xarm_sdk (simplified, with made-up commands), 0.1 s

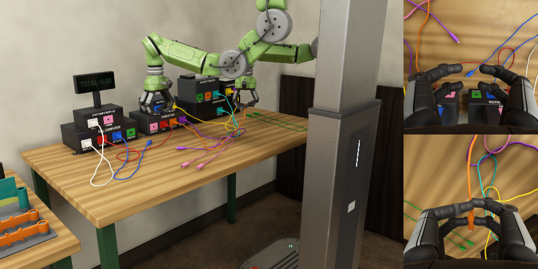R 354 -26 103, 0 0 -100, 77 64 0, 0, tips 15 -1 127, 18 6 132, -18 10 128, -18 -11 128. L 425 385 145, 0 0 -100, -1 100 0, 27, tips 18 21 131, 18 -21 131, -18 -21 131, -18 21 131. Base. Camera -666 1097 477, 72 -62 -31, -65 -76 -2
right.set_servo_cartesian([354.2, -25.7, 102.9, 179.9, 0.0, 129.6])
right.set_gripper_position(0)
right.move_thumb(15.2, -1.4, 127.1)
right.move_index(18.4, 5.7, 131.6)
right.move_middle(-18.4, 10.4, 128.5)
right.move_ring(-18.4, -10.6, 128.4)
left.set_servo_cartesian([424.9, 385.0, 145.0, 179.9, -0.1, -179.5])
left.set_gripper_position(179)
left.move_thumb(18.0, 21.3, 130.7)
left.move_index(18.4, -21.2, 130.6)
left.move_middle(-18.4, -21.2, 130.6)
left.move_ring(-18.4, 21.2, 131.0)
base.move(0.0, 0.0, 0.0)

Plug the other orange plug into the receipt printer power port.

right.set_servo_cartesian([407.6, -25.6, 116.6, 179.9, 0.5, 149.1])
right.set_gripper_position(3)
right.move_thumb(19.5, 22.7, 103.7)
right.move_index(18.4, -34.3, 85.9)
right.move_middle(-18.4, -26.9, 93.3)
right.move_ring(-18.4, 25.9, 94.2)
left.set_servo_cartesian([424.7, 385.1, 144.9, 179.9, -0.1, -179.5])
left.move_thumb(18.1, 21.8, 130.5)
left.move_index(18.4, -21.2, 130.5)
left.move_middle(-18.4, -21.9, 130.9)
left.move_ring(-18.4, 21.7, 130.9)
base.move(-0.1, 0.0, 0.0)
